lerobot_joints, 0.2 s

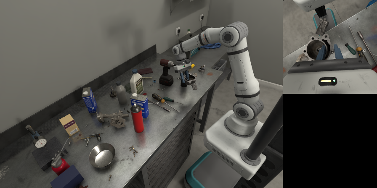R joints 0 22 102 3 80 13, 482 12 175, -40 6 -91, 24 97 -4, 28. Torso joints 526. Base. Camera -107 782 853, 65 -41 -64, -60 -79 -10
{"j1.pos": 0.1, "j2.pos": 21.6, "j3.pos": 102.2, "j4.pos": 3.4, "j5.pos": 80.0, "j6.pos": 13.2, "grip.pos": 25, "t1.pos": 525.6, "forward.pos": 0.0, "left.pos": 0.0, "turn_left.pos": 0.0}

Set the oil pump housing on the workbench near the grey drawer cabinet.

{"j1.pos": -4.6, "j2.pos": 28.5, "j3.pos": 101.8, "j4.pos": -0.1, "j5.pos": 76.1, "j6.pos": 3.6, "grip.pos": 0, "t1.pos": 525.7, "forward.pos": 0.0, "left.pos": 0.0, "turn_left.pos": 0.0}
